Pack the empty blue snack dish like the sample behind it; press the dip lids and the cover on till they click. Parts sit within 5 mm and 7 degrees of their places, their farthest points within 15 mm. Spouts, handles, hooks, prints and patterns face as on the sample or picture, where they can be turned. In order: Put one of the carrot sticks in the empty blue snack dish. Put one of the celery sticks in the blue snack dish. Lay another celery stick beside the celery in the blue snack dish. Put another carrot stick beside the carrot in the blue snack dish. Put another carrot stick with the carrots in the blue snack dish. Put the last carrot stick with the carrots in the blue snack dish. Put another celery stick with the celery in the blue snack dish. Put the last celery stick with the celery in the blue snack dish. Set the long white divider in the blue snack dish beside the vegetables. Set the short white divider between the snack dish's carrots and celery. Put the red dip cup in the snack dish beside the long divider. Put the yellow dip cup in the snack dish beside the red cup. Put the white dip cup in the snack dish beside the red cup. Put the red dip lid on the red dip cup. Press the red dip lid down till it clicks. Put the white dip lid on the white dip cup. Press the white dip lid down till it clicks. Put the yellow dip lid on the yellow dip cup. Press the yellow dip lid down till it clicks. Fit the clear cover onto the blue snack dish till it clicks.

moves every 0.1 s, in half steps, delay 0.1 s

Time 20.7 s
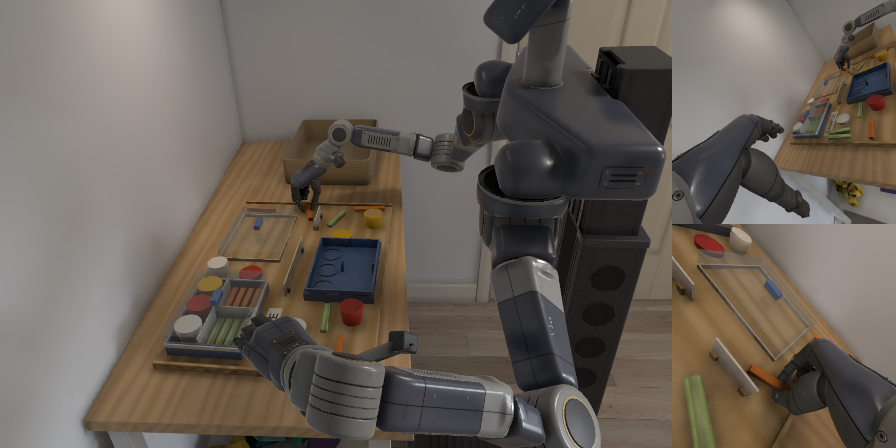C532 R472691583500600500402500481002t515534625i516559626m506544574r490540566l478539560e572655583 L478636376479591535548541422096t515512623i521394624m504394625r487393622l472396602e559642354

R503498501t501514495i502486494m500500497r500500497
R503486501l501500497
R504468498500502500500t501515495i502486495m500500497r500500497l501500497
R510450485500504500500m500500497r500500497
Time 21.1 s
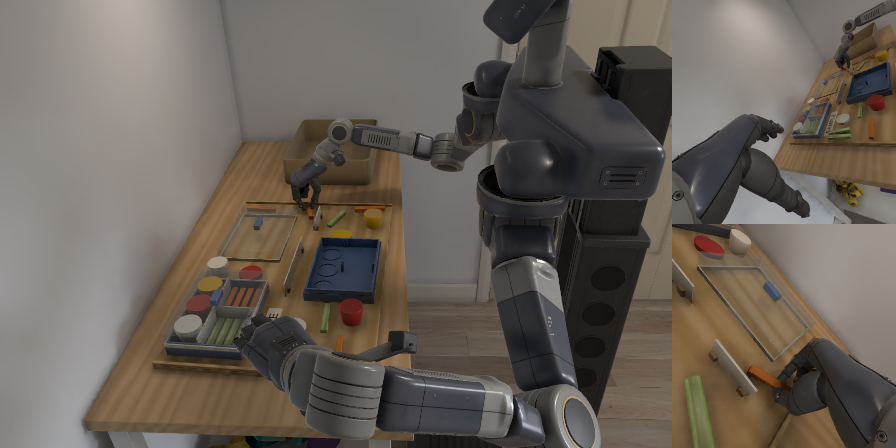C532 R472689583500600500402500481001t515535624i516557625m506544572r490540563l479539557e572655583 L477636377479591535548541422096t515512623i521394624m504394625r487393622l472396602e559642354

R520440469500506500500t502515495m500500497r500500497l500500498
R533452444500510500500m500500497r500500497l500500498e517500502
R544474425500512500500e526514493
R550490415500512500500m500500497r500501497l500501498e526526481
